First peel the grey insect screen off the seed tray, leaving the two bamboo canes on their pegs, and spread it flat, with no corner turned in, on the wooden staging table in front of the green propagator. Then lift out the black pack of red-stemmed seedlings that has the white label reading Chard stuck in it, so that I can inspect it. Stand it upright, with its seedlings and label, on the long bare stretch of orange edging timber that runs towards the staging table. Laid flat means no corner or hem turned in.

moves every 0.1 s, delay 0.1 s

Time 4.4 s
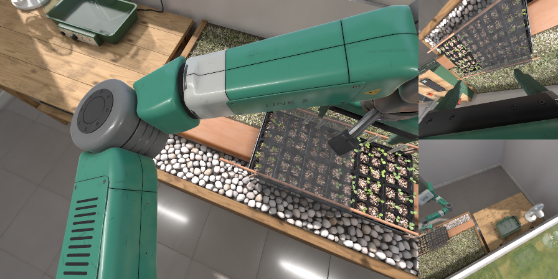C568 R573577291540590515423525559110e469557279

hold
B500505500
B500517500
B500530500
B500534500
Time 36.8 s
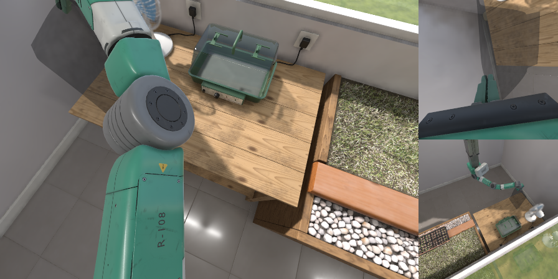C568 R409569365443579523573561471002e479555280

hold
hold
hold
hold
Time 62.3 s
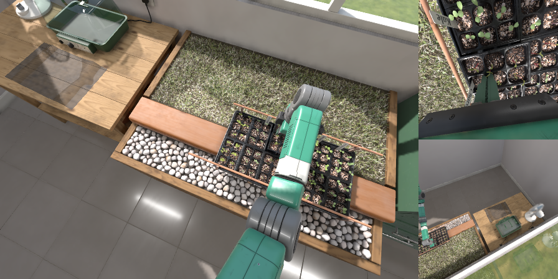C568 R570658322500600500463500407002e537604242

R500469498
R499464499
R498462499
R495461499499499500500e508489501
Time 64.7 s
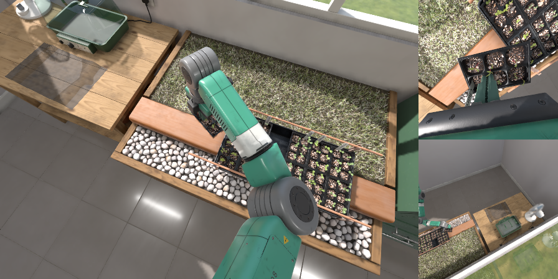C568 R492637327500600500567500425002e537591252

R460515508500483500500
R465518509500485500500
R467521510500486500500
R470523510500487500500
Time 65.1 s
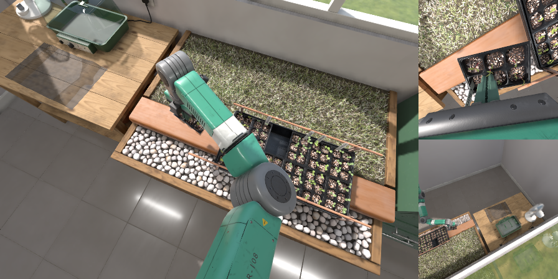C568 R477643330500600499581500442002e528591259

R472525511500488500500
R473526511501489500500e477501512
R475526511501489500500e475505510
R480525509501491500500
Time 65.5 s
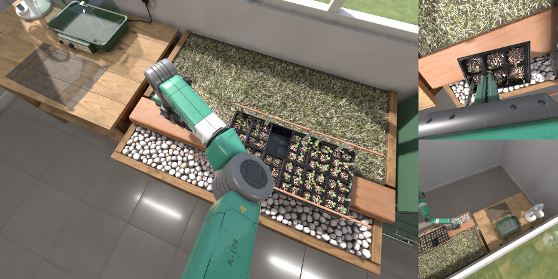C568 R466653334500600499590500456002e518593263

R486525506500494500500
R494524503
R498522501
R500517500
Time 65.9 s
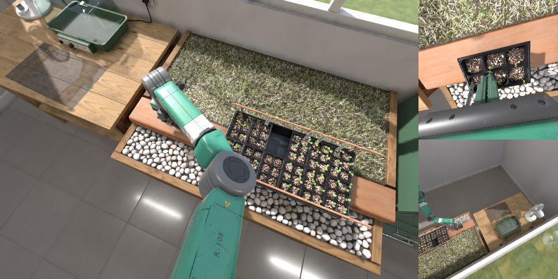C568 R461663336500600499593500463002e510595265

R500512500
R500509500
R500508500
R501505500
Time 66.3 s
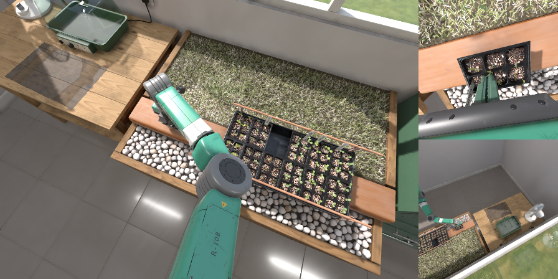C568 R461668336500600499593500463002e508598265

hold
hold
R500501500500500500510
R500501500500500500508
hold
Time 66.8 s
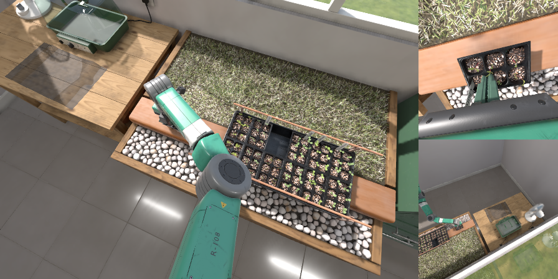C568 R461669336500600500593500463006e508598264

hold
R500501499
hold
hold
R500492499
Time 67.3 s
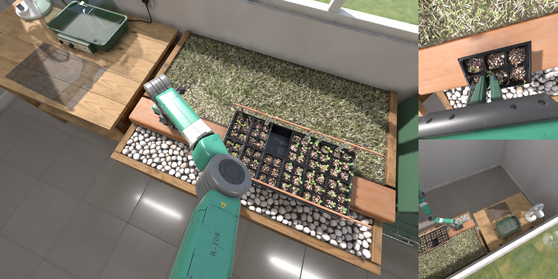C568 R461669336500600500593500463010e508598264

R500482499
R501471500
R500468500e509487504
R499467495502500499500e514488501
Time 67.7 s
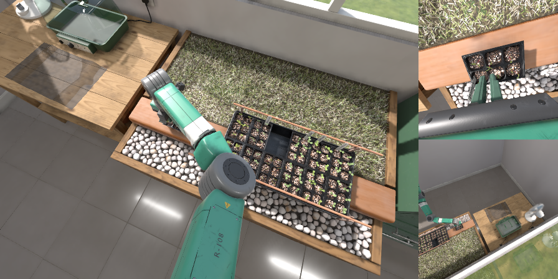C568 R461661335500600500593500463010e510597265

R498466489506500497500
R496467478511500495500
R494465471515500494500
R494465467517500493500
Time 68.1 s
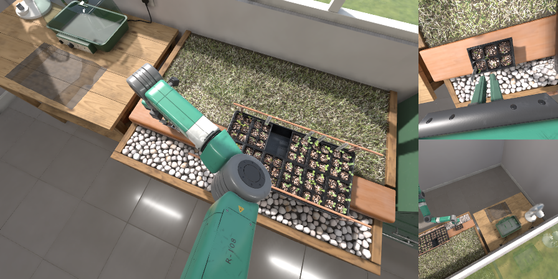C568 R460648330504599510593500463010e517594263

R494465466517500493500
R494466468517500493500e516495493
R494468471516500493500
R496475477512500494500
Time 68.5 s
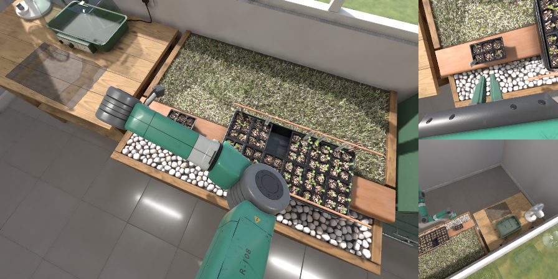C568 R458634317513593534593501463010e526594258

R496483484508500496500e503489504
R498491492504500498500e503489504
Re502493503
hold
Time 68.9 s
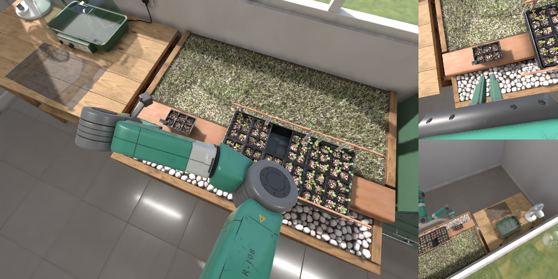C568 R457628312517589543593500463010e528590259

hold
hold
hold
hold
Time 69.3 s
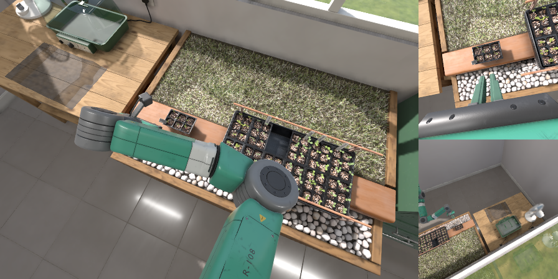C568 R457628311517589543593500463010e528590259

hold
hold
hold
hold
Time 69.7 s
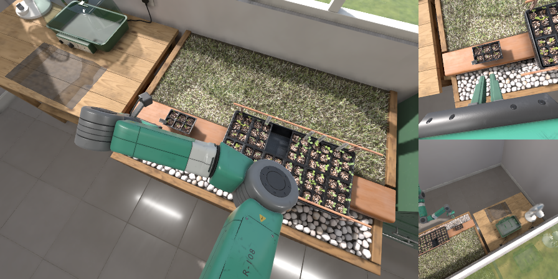C568 R457628311517589543593500463010e528590259

done
